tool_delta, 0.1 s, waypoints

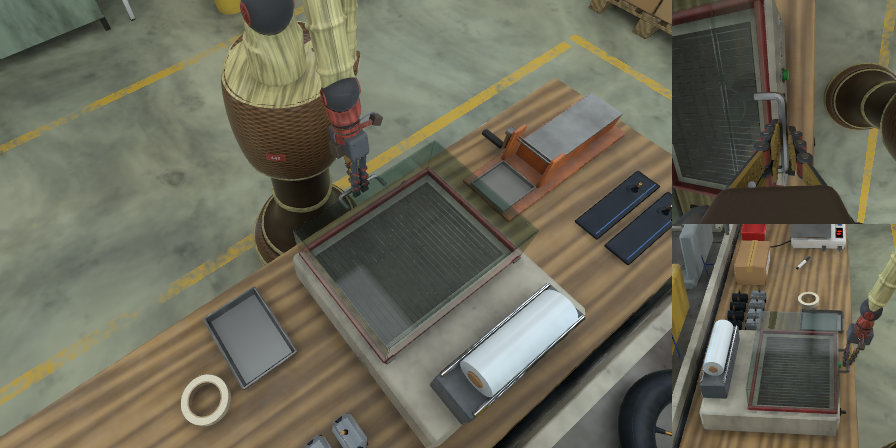R 22 906 650, 13 97 -18, -58 23 78, 11. Camera 1084, -3 86 51, 100 4 0

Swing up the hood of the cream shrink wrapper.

R500479447499500500490
